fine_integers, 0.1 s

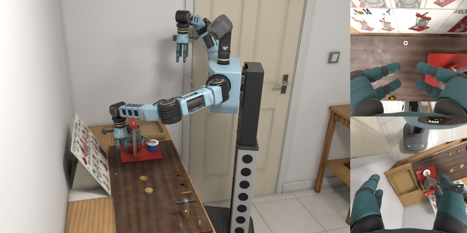R 281 -131 526, 0 0 -100, 0 100 0, 112, tips 19 -66 131, 19 66 131, -19 66 131, -19 -66 131. L 534 288 142, -1 0 -100, 35 -94 -1, 26, tips 19 21 109, 19 -21 109, -19 -21 109, -19 21 109. Base. Camera 87 1698 967, 11 -91 -40, -99 -13 1
28069,-13055,52597,-5,-31404,1,11170,1858,-6585,13116,1857,6570,13121,-1857,6570,13121,-1857,-6569,13122,53385,28832,14209,-30868,-5625,161,2562,1859,2104,10904,1857,-2078,10895,-1857,-2147,10921,-1857,2133,10916,0,0,0

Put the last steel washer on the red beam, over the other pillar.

28085,-13050,52589,-5,-31390,0,11170,1858,-6583,13116,1857,6567,13123,-1857,6567,13123,-1857,-6567,13123,54035,29958,7425,-30851,-5607,-3,2553,1859,2091,10852,1857,-2079,10877,-1857,-2156,10911,-1857,2143,10907,3,-3,0
